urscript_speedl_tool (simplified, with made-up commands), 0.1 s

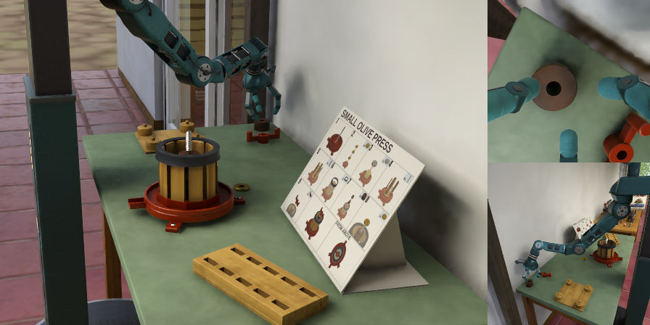R 82 655 2258, 24 97 8, 32 0 -95, 60, tips 0 -38 152, 34 19 153, -33 19 152. Base. Camera 723, 1 35 94, 100 -3 0

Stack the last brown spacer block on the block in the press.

speedl(in_tool([0.014, -0.049, 0.001, -0.02, 0.03, -0.19]), a=5)
rq_move(140)
set_thumb([0.000, 0.000, 0.000])
set_index([0.000, 0.000, 0.000])
set_middle([0.000, 0.000, 0.000])
set_base([0.000, 0.000, 0.00])
